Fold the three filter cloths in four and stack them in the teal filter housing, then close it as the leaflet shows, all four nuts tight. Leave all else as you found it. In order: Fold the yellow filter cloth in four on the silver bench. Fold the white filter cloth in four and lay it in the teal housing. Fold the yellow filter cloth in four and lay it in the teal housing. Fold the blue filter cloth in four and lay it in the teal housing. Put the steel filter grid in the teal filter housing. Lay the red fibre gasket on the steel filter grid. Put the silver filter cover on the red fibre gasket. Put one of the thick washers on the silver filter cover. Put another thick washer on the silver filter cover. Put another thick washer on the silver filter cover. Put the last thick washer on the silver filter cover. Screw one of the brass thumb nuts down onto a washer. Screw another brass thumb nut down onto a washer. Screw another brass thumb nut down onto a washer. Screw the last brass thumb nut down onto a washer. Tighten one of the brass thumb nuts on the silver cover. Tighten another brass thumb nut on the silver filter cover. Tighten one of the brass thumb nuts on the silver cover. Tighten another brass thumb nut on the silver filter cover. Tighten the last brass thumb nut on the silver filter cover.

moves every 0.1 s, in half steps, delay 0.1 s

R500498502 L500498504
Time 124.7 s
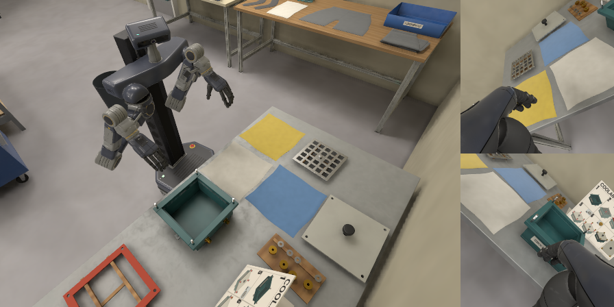C550 R410696411500600500583500444096t515488623i521606624m504606625r487607622l472604602e348709428 L477679484500600500417500556096t515512623i521394624m504394625r487393622l472396602e419693507

R500496502 L500496504
R500488504e500492500 L498490502e500492500
R498478504e500482502 L498480502e498482500
R498470504e500474502 L498470504e498472500
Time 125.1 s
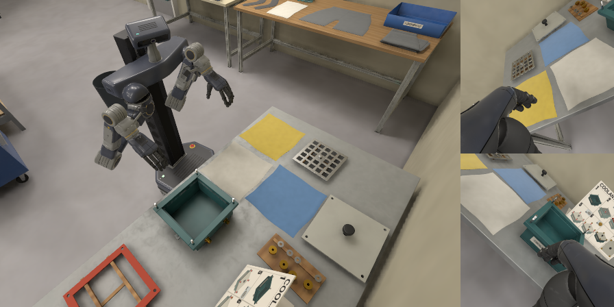C550 R410694411500600500583500444096t515488623i521606624m504606625r487607622l472604602e348708428 L477678484500600500417500556096t515512623i521394624m504394625r487393622l472396602e420692507

R500464504e500466500 L500464504e500464500
R500454502e500458498 L500456502e502458500
R500446502e502450496 L500448502e504450498
R500452504e502456498 L500452504e502454500
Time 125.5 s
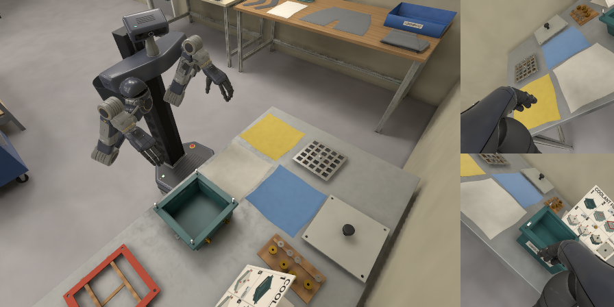C550 R410685411500600500583500444096t515488623i521606624m504606625r487607622l472604602e348700428 L477669484500600500417500556096t515512623i521394624m504394625r487393622l472396602e420684507

R500456504e500458500 L500456504e500458500
R498456502e500460500 L498458504e500458500
R498456502e500460500 L498458502e500460500
R500460504e500462502 L498460502e500462500
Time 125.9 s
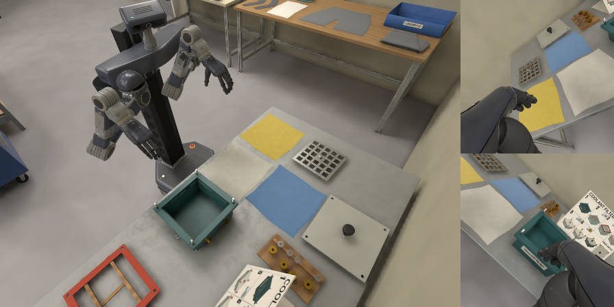C550 R410675411500600500583500444096t515488623i521606624m504606625r487607622l472604602e348690427 L477659484500600500417500556096t515512623i521394624m504394625r487393622l472396602e420674507

R500456504e500458500 L500456504e500456500
R498456502e500460500 L500456504e500458500
R498460502e500462502 L500460504e500462500
R500458504e498460502 L500460504e500460500
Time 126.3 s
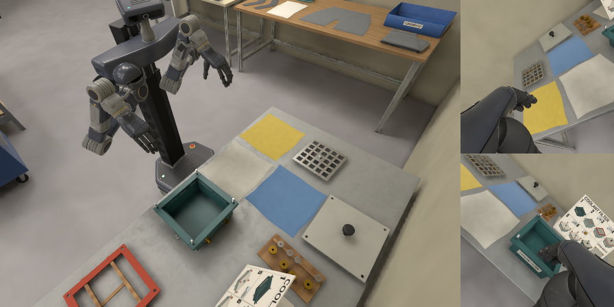C550 R410666411500600500583500444096t515488623i521606624m504606625r487607622l472604602e348681427 L477650484500600500417500556096t515512623i521394624m504394625r487393622l472396602e420665507

R500456504e500458500 L498456504e500458500
R500458504e500460500 L498458504e500460500
R500458502e500460500 L500458502e500460500
R498456502e500460500 L500458502e500458500
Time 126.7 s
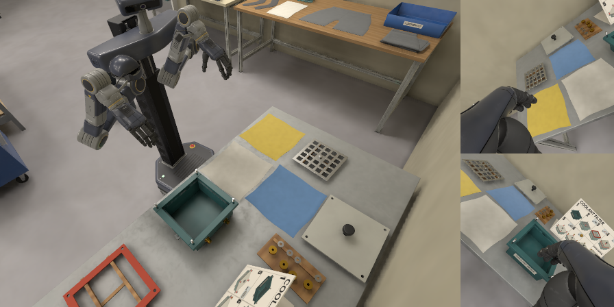C550 R410657411500600500583500444096t515488623i521606624m504606625r487607622l472604602e348672427 L477641484500600500417500556096t515512623i521394624m504394625r487393622l472396602e420656507

R498456504e500460500 L500456504e500458500
R500458504e500460500 L498458504e500460500
R500460504e500462500 L498460504e500462500
R500462504e500464500 L500462504e500464500
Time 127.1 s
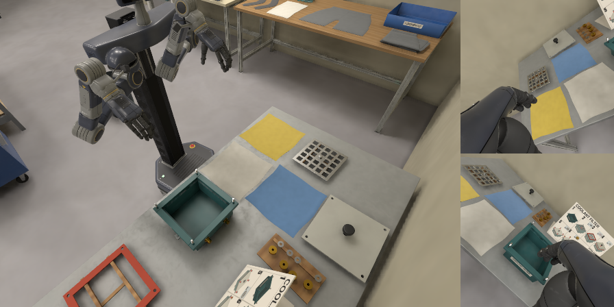C550 R410648411500600500583500444096t515488623i521606624m504606625r487607622l472604602e348663427 L477632484500600500417500556096t515512623i521394624m504394625r487393622l472396602e420647507

R498462504e500466500 L500464504e500466500
R498462502e500466500 L500464504e500466500
R500464502e500468502 L498466504e498466500
R500464504e500466502 L498464502e498464500
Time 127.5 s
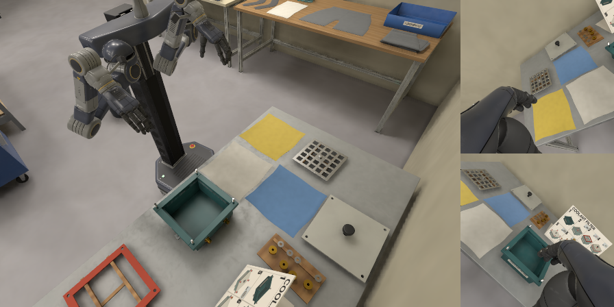C550 R410640411500600500583500444096t515488623i521606624m504606625r487607622l472604602e348655427 L477624484500600500417500556096t515512623i521394624m504394625r487393622l472396602e420639507

R500464504e498466502 L498464502e498466500
R498470504e498472504 L500472504e498472500
R498480504e498482504 L500482504e498482500
L500490504
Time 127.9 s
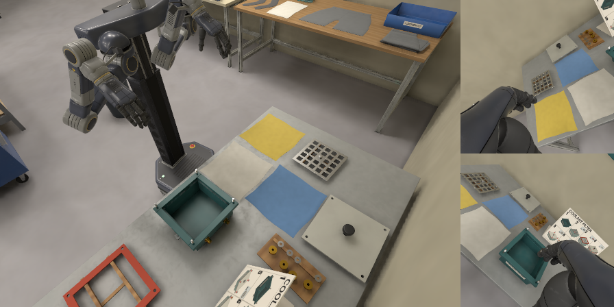C550 R410634411500600500583500444096t515488623i521606624m504606625r487607622l472604602e348648428 L477617484500600500417500556096t515512623i521394624m504394625r487393622l472396602e420632507

hold
hold
L498498504
R500496504
hold
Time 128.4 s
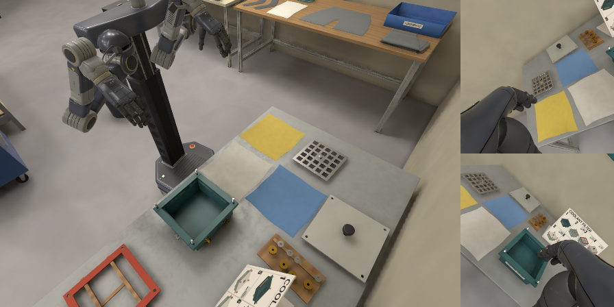C550 R410634411500600500583500444096t515488623i521606624m504606625r487607622l472604602e347647428 L477617484500600500417500556096t515512623i521394624m504394625r487393622l472396602e420631507

B505502497
B515505491
B528509483
B539512477
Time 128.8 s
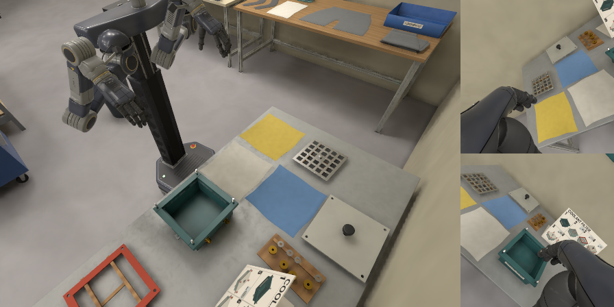C550 R410633410500600500582500443096t515488623i521606624m504606625r487607622l472604602e349647428 L478616482501600500418500557096t515512623i521394624m504394625r487393622l472396602e422631506

B546514472
B550515470
B551515469
B547514471
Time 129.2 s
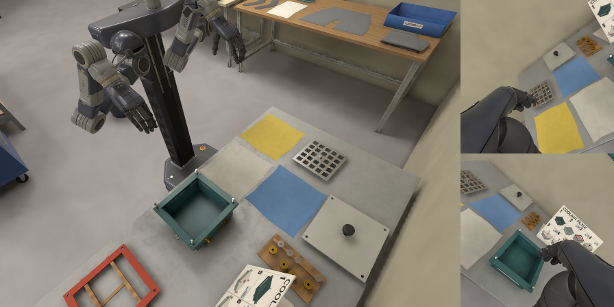C550 R420633403500600500577500437096t515488623i521606624m504606625r487607622l472604602e359647425 L493617469500600500422500563096t515512623i521394624m504394625r487393622l472396602e438631498

B540512475
B531510481
B520506488
hold
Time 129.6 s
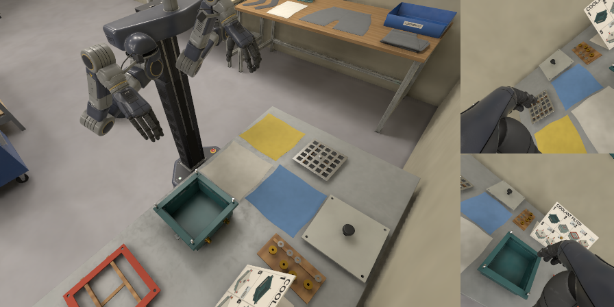C550 R426634395500600500572500431096t515488623i521606624m504606625r487607622l472604602e367647423 L505617455500600501427500569096t515512623i521394624m504394625r487393622l472396602e451631489

hold
hold
hold
hold
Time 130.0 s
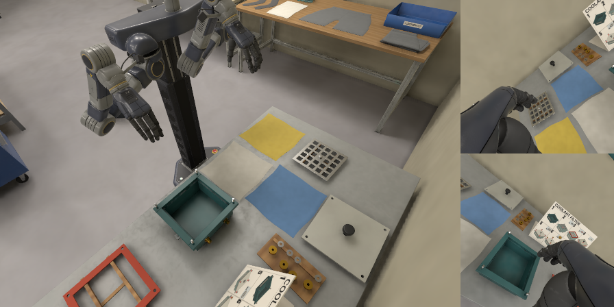C550 R426633394500600500572500430096t515488623i521606624m504606625r487607622l472604602e368647422 L505617454500600500428500569096t515512623i521394624m504394625r487393622l472396602e452631488

hold
hold
hold
hold
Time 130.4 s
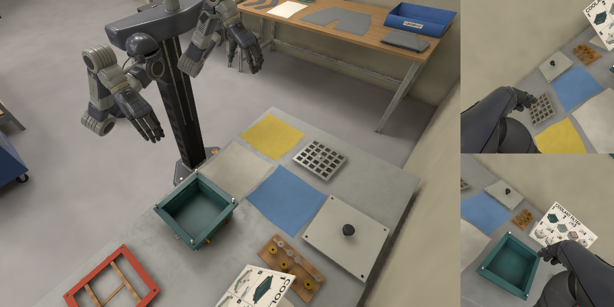C550 R427633394500600500572500430096t515488623i521606624m504606625r487607622l472604602e368647422 L506617454500600500428500569096t515512623i521394624m504394625r487393622l472396602e453631487

hold
R518500511t500505501i500496501m500495500r500495500l500497502e496490500 L512506508t500495501i500504501m500505500r500505500l500503502e494498502
R541500520500498500500t500512501i500488501m500488500r500488500l500491505e492476498 L528516511500502500500t500489501i500512501m500512500r500512500l500509505e486494505
R561502532t500512501i500487501m500488500r500488500e486460499 L543526518500504500500t500488501i500513501m500512500r500512500e482490507
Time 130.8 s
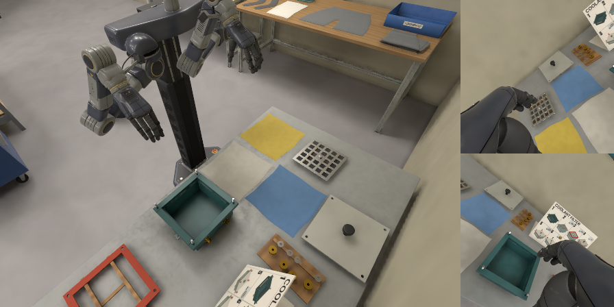C550 R427633395500600500572500430096t515489623i521604625m504605625r487605622l472604603e367646422 L506617455500600500428500569096t515511623i521396625m504395625r487394622l472396603e452631488

R576504539500496500500t500513500i500489500m500488500r500488500l501491504e486444497 L553534524500504500500t500487500i500511500m500512500r500512500l501509504e484486507
R586508545t500512500i500489500m500488500r500488500l501490503e490430494 L557540526500506500500t500488500i500511500m500512500r500512500l501510503e484482505
R592514546500496498500t500512500i500489500m500488500r500488500l501490502e506430488 L561544526498506500500t500488500i500511500m500512500r500512500l501510502e490482502
R594518546500494498500t500513500i500489500m500488500r500488500l500488501e529446477 L563548526500504498500t500487500i500511500m500512500r500512500l500512501e510494496
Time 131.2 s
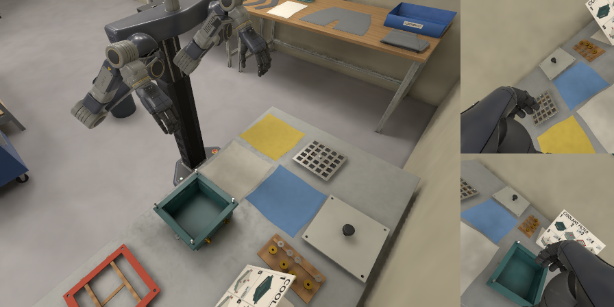C550 R443635402499600500573501432068t515506624i521588626m504589625r488589622l473591608e365634421 L517625458500600500431499572068t515494624i521412626m504411625r488411622l473409608e449627489

R592520546t500506500r500493500e553466464 L563550526500504498500t500494500r500507500e526506487
R590524544500496498500t501510499i500495499m500497499r500495500l500495500e569482461 L561550524500506500500t500490499i500505499m500503499r500505500l500505500
R588526543500496498500t500500499i500497500m500497500r500497500e573484465 L559550522500506500500t499500500i500503500m500503500r500503500
R586530541498496498500t500503500i500496500m500496500r500497500l500497500e571486469 L555550522500504498500t500497500i500504500m500504500r500504500l500503500
